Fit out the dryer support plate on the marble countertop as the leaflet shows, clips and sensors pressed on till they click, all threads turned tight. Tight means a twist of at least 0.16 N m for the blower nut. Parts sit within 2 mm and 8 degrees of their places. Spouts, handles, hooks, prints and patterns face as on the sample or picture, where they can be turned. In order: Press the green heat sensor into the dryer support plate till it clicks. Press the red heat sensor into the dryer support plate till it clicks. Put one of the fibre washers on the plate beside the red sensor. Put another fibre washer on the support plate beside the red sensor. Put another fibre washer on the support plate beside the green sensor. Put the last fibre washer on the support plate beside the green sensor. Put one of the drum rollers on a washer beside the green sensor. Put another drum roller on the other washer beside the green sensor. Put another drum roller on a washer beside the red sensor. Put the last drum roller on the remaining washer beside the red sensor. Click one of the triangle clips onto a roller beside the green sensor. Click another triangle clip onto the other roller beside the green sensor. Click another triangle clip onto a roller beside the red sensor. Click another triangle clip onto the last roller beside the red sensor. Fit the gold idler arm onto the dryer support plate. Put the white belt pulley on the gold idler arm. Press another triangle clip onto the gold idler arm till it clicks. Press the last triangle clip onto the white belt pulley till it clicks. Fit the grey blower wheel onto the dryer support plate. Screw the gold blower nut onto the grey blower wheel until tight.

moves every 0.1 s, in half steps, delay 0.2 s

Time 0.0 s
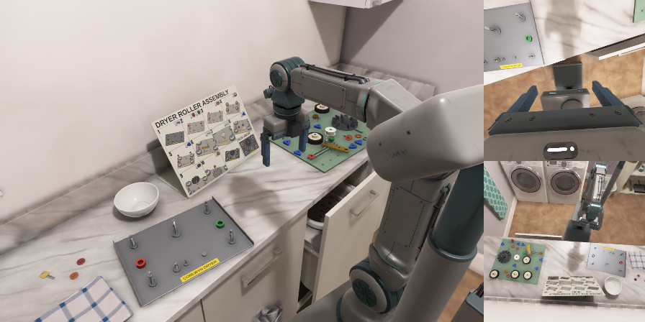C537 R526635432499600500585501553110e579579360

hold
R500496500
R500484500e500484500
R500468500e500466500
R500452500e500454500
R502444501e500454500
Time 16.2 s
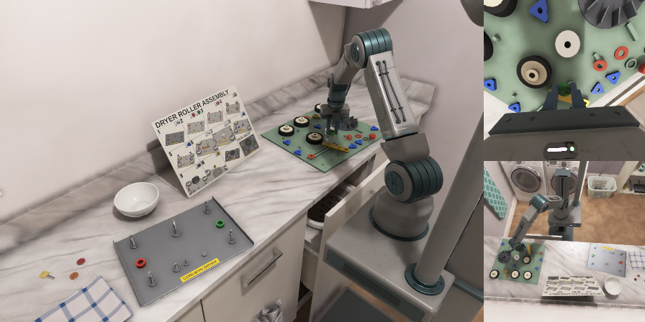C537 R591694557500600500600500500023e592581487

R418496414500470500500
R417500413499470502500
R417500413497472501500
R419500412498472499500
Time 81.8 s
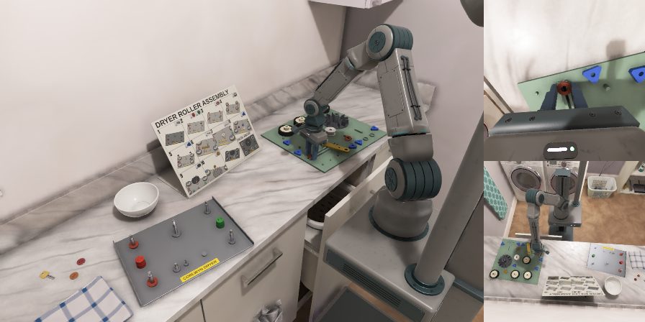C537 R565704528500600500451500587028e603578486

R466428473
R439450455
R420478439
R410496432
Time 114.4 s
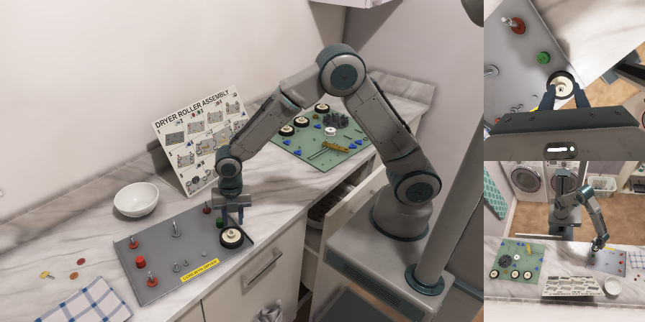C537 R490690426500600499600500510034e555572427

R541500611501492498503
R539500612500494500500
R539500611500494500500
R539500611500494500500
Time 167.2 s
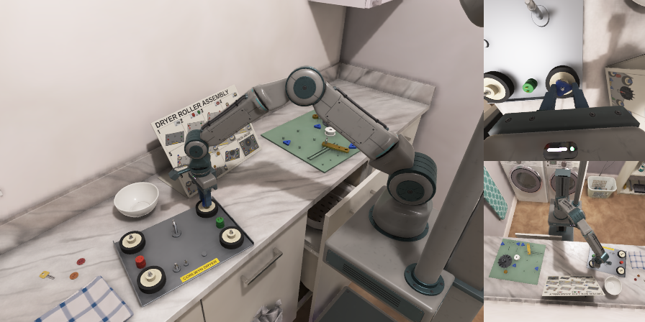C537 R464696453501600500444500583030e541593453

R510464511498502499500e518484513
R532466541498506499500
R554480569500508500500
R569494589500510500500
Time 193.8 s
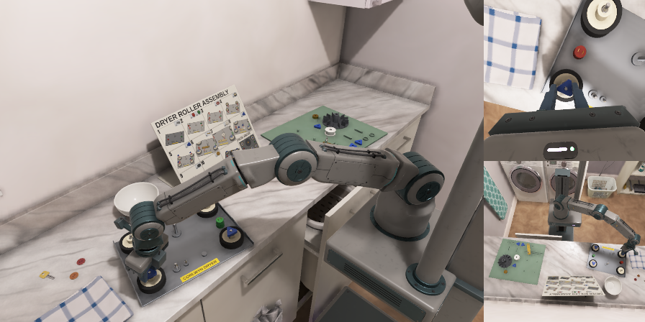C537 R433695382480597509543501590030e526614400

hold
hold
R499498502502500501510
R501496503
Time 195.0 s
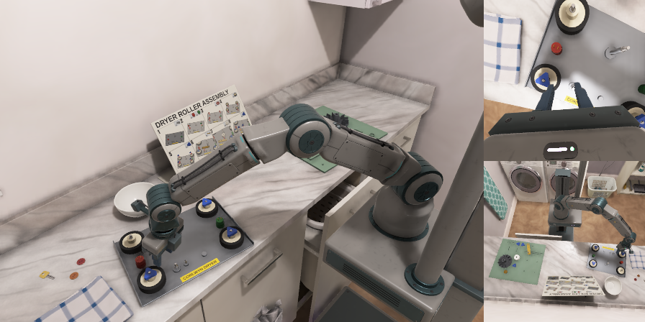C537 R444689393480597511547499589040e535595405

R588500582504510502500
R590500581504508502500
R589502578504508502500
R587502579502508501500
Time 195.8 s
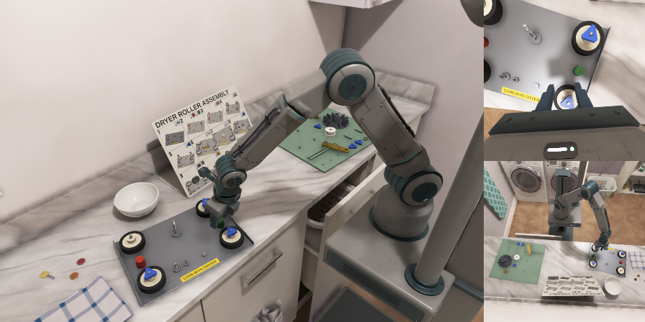C537 R480689426478596517557499582040e557571416

R587500579501508503500
R587500579501508503500
R587500579504510502500
R585500579504510502500
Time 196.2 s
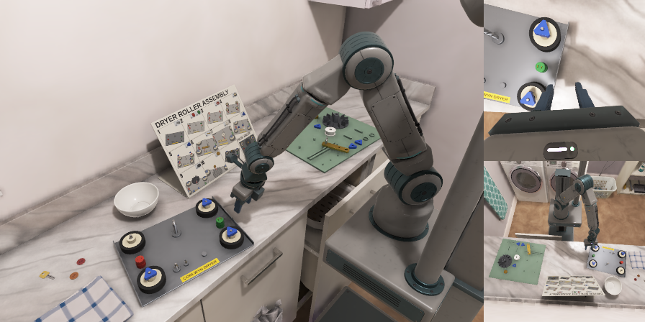C537 R498689442477595520562498579043e566565420

R585500579504508502500
R586500581504508502500
R587500579504508502500
R588500578501510503500
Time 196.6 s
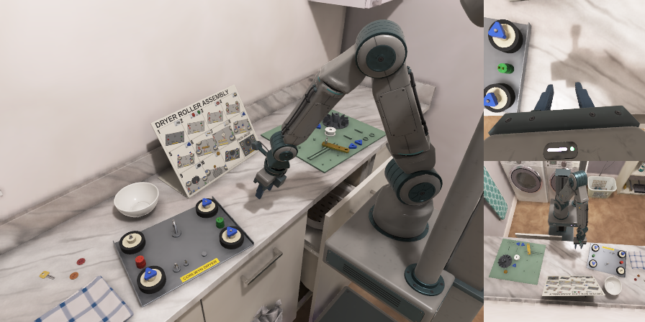C537 R515689459476594524567498575043e575560425

R587500579501510503500
R586500581504510502500
R585500579504508502500
R585500579504508502500
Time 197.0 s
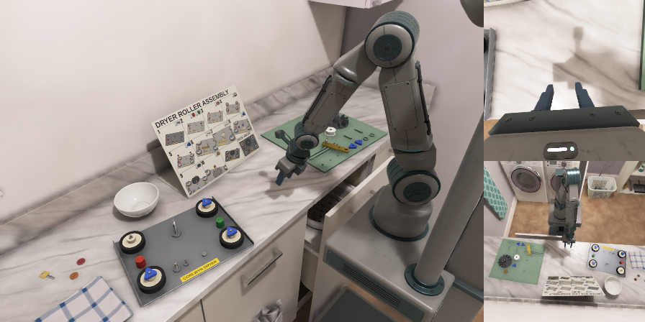C537 R533689475476593526571498570043e583558432

R586500581503508503500
R585500579503508503500
R583498578504510502500e544500544
R585498579504510502500e541502541
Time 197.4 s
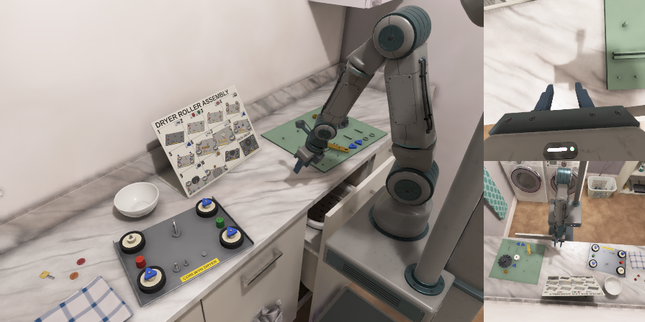C537 R550689491476592530575498566043e591557441

R583500578502510501500e543506542
R583500578502510501500e552508544
R585498579504508502500e557510544
R587498579504508502500e560512543
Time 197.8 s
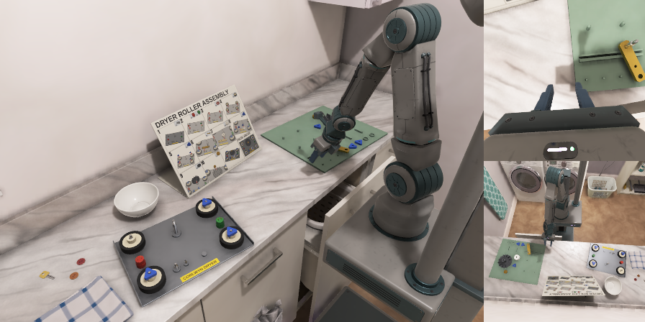C537 R567689507476591533579499561043e600557450

R588498582503508503500e549514538
R586498581503508503500e532514535
R586498581504508502500e522516534
R586498581504510502500
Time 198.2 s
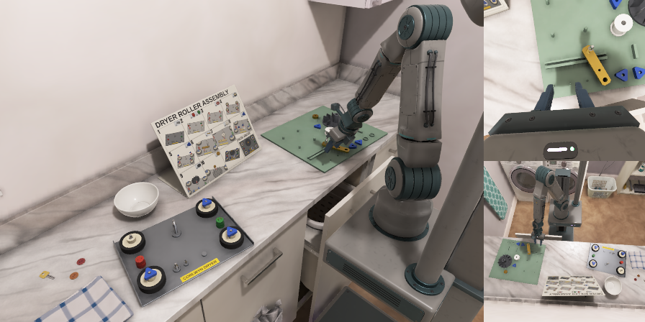C537 R584689523476590536583499556043e611560459

R587504579504510502500
R583512578503510503500
R563526560
R537540535502504501500
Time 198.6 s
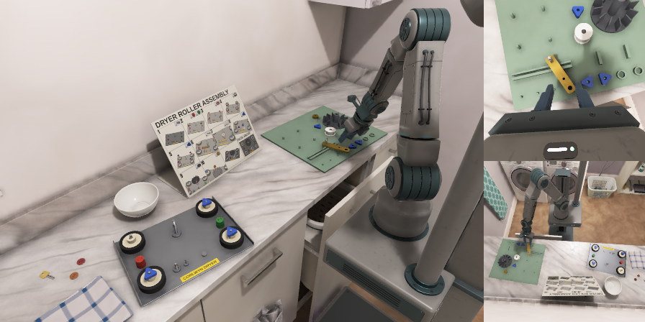C537 R602689539477589539586500551043e615564467

R514538513e536524532
R505526504e528514520
R502510501e514506508
R498504499e504502502
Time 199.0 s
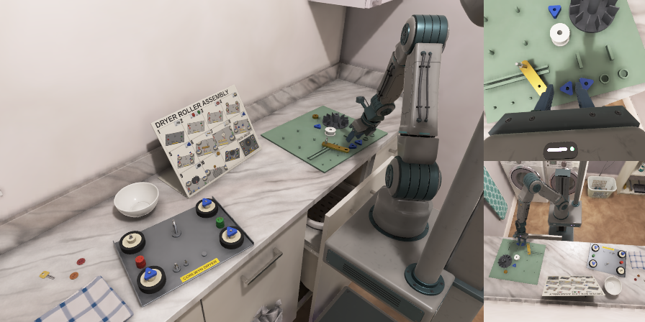C537 R611695548477588541588500548043e622570476

Re501500498
hold
hold
R500512500
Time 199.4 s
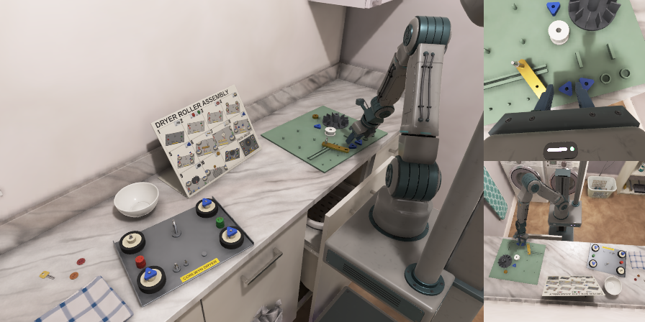C537 R611698548477588541588500548043e623571477

R500524500
R502528501
R500524500
R498516499
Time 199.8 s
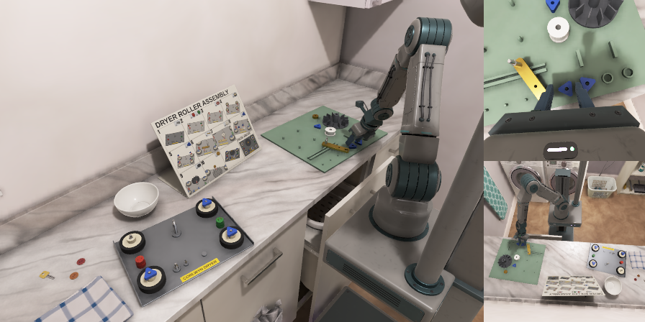C537 R611701548477588541588500548043e625572478

R500512500e512508508
hold
hold
hold
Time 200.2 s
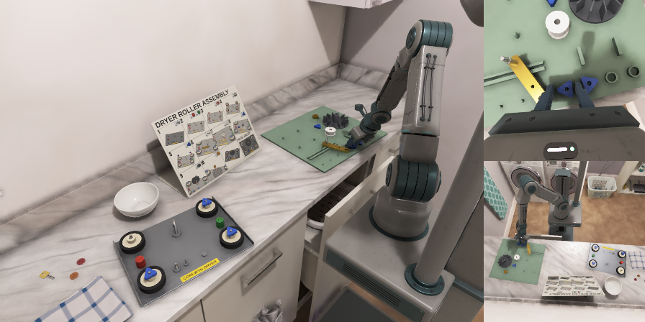C537 R611704548478588541588500548043e628574481

R498500499500500500460
R500500500500500500460
R500500500500500500460
hold
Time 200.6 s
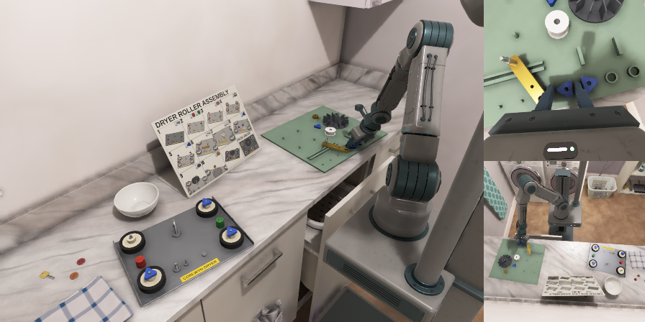C537 R611704548477588541588500548030e628575481

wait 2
R500478500
R498452499
R495422496
R483410488
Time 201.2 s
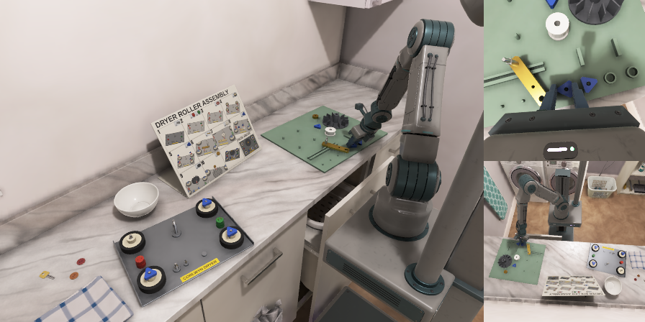C537 R611701548477588541588500548029e628574480

R456426471500496500500
R428456451500494500500
R410484441500492500500
R403496438498490499500e480482462
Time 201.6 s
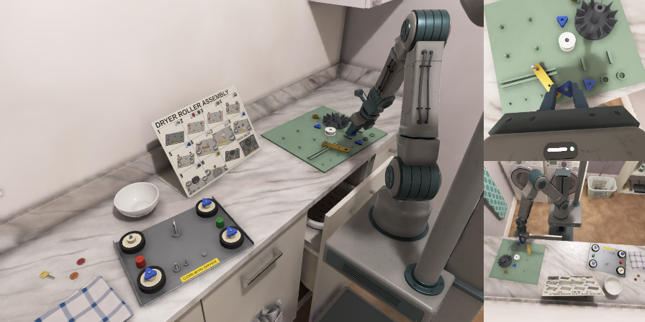C537 R607687546477588541587500549029e617564468

R404500436498490499500e486486469
R406500437500492500500e486488474
R404500436500492500500e488490479
R404502436500490500500e484494482
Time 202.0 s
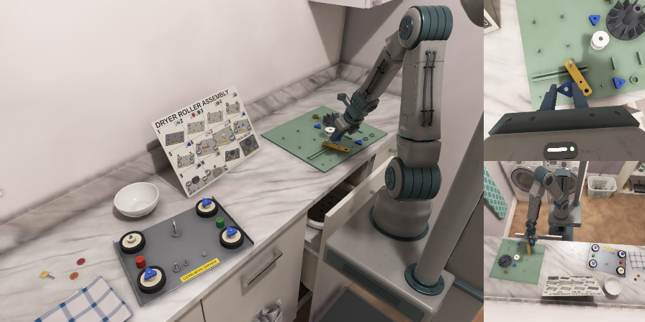C537 R586685531475589539584500555029e612560460

R416502444499492502500e469494481
R429500452499494502500e455496477
R432500456499494502500
R425500452500494500500
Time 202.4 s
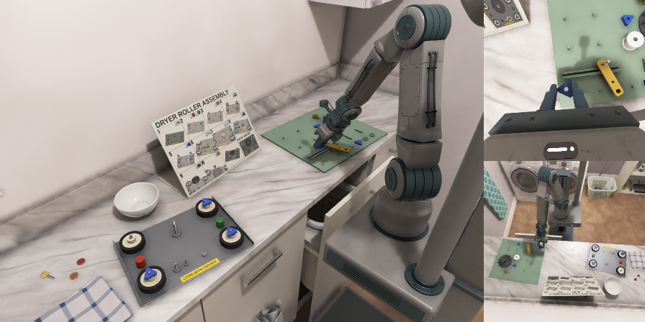C537 R568685519472588538581500559029e608559455

R415500446500492500500e443498467
R405500439502492501500e440500464
R404500436500492500500e441502462
R399500432499492502500e439504456
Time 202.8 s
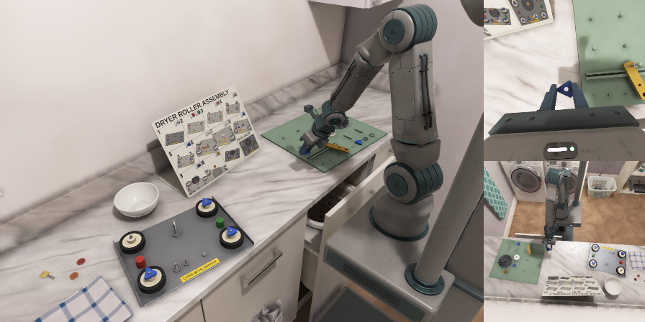C537 R552685509471589536577500563029e597558449

R396500430500490500500
R400500434500490500500
R402500435499490502500
R402500435499492502500
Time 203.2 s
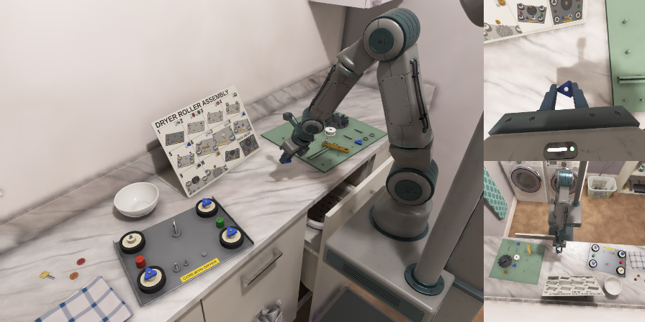C537 R532685496469589535574499568029e585559441

R402500435500492500500
R402500435500492500500
R403500438500490500500
R403500438500490500500
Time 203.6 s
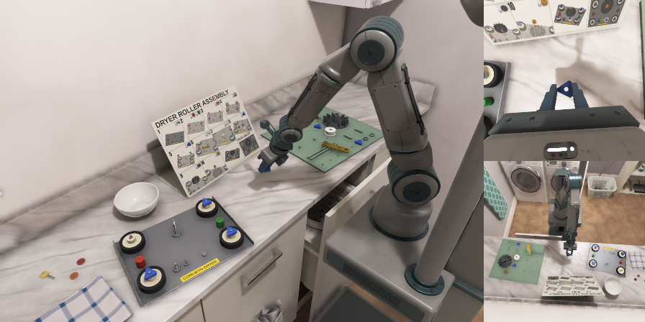C537 R515685484467589533570500571029e575561433

R403500438500492500500
R404500436501492503500
R404498436501490503500
R403498438500490500500
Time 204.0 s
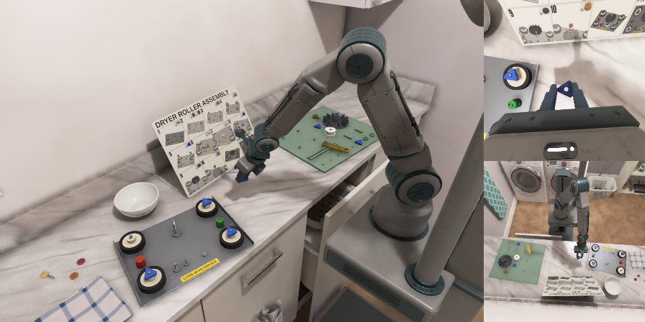C537 R492685470465589530565500576029e566565427

R403498438500492500500
R401500437500492500500
R402500435499490502500
R403500438499490502500
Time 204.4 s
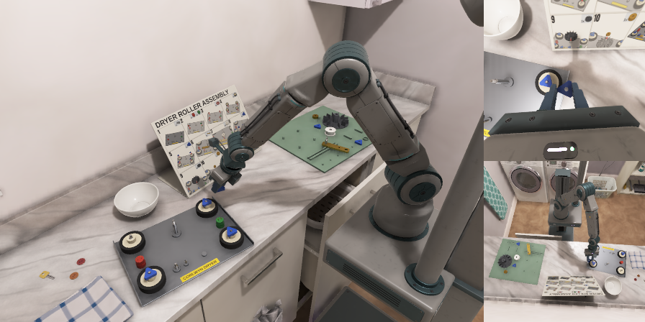C537 R472685457463589528561500580029e557571422

R403500438499492502500
R404498436502492501500
R402498435502490501500
R404500436500490500500
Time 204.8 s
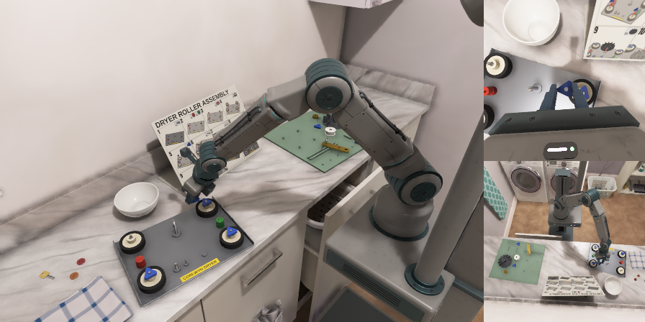C537 R453685444461589526556500583029e547579419

R403500438499492502500
R403500438499492502500
R402498435499492502500
R403500438500492500500
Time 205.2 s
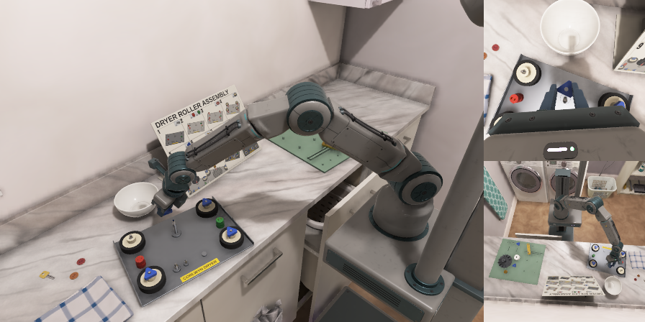C537 R433685431460589523550500586029e537591415

R407504440501490503500
R429516452501492503500
R455528468
R479528488
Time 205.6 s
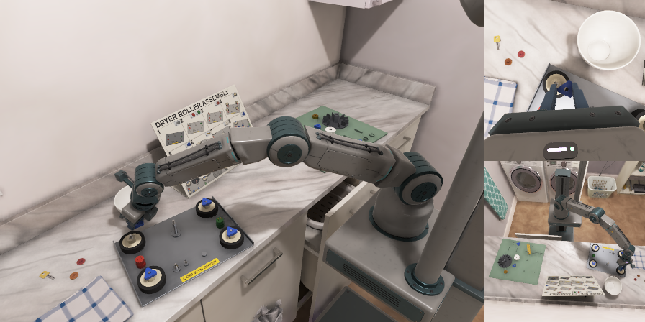C537 R416686420459589521546500589029e525610413

R491520496
R497508501
hold
hold
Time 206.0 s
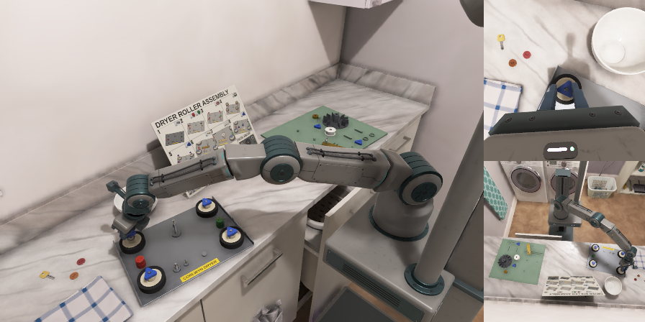C537 R410691415458588521544500590029e521622411

hold
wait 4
R503500499
R501506498
R501510498
